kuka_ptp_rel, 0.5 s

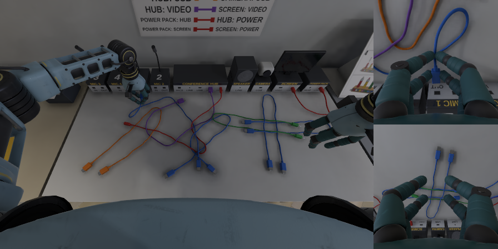R joints 92 108 -83 139 96 -95 -58, 290 -370 191, 1 0 -100, 0 100 0, 27, tips 19 -21 131, 19 22 131, -19 22 131, -19 -22 131. L joints 82 36 -97 74 -93 78 128, 552 207 48, -1 0 -100, 2 100 0, 0, tips 18 6 132, 19 -9 131, -19 -12 130, -19 13 130. Torso joints 667. Base. Head 0 60. Camera 120 -1 570, 50 0 -87, 0 -100 0

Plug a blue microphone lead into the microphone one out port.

L: PTP_REL {A1 -0.51, A2 -1.24, A3 0.15, A4 -2.88, A5 0.11, A6 -0.37, A7 -1.49}
